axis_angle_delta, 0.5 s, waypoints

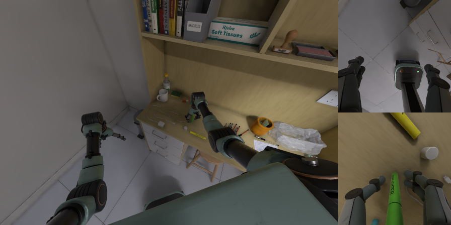R 594 -351 795, 0 0 -100, 0 100 0, 40, tips 0 -29 146, 12 28 147, -12 28 147. L 544 237 842, 0 0 -100, 0 -100 0, 126, tips 0 75 145, 12 -74 147, -12 -74 147. Camera 129 -22 1512, 62 -18 -76, -28 -96 0

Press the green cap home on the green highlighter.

right position: -0.6 0.2 -1.2; rotation: -0.28 -0.96 0.04 0.5; gripper: 4.0; thumb: 0.0 0.0 0.0; index: 0.0 0.0 0.0; middle: 0.0 0.0 0.0
left position: 0.0 0.0 0.0
